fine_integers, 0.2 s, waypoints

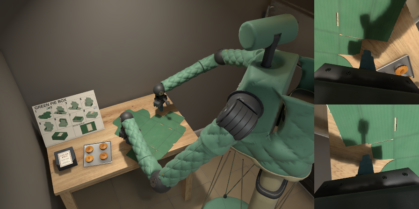R 749 -241 50, 0 -9 -100, 7 99 -9, 0. L 778 148 49, 1 9 -100, 7 99 9, 0. Base. Camera -87 1062 1466, 42 -62 -66, -85 -53 -3
74919,-24125,4962,1123,31354,-1458,0,77769,14799,4885,1138,31283,1448,0,0,0,0

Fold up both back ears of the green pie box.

74946,-24080,2901,1121,31355,-1454,16,77763,14758,2962,1142,31324,1335,97,2,-7,-1
